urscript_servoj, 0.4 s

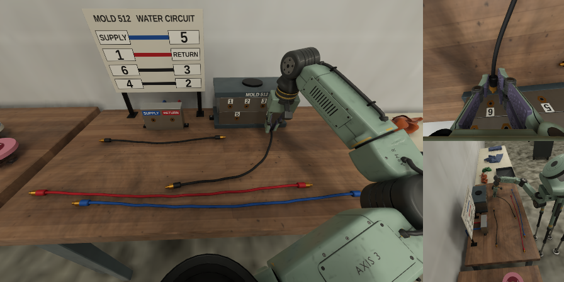R joints 75 101 -68 91 96 -100 26, 726 -256 77, 22 -3 -97, 14 99 1, 16. Torso joints 558. Base. Head -2 40. Camera 241 -3 417, 76 -3 -64, -4 -100 0
servoj([1.3145, 1.7615, -1.1864, 1.5855, 1.6801, -1.7399, 0.4621])
rq_move(220)
set_torso([0.558])
set_base([0.000, 0.000, 0.0000])
set_head([-0.0358, 0.6998])

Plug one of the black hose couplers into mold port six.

servoj([1.2618, 1.7376, -1.1985, 1.4549, 1.6473, -1.7278, 0.2412])
rq_move(255)
set_base([0.000, 0.000, 0.0002])
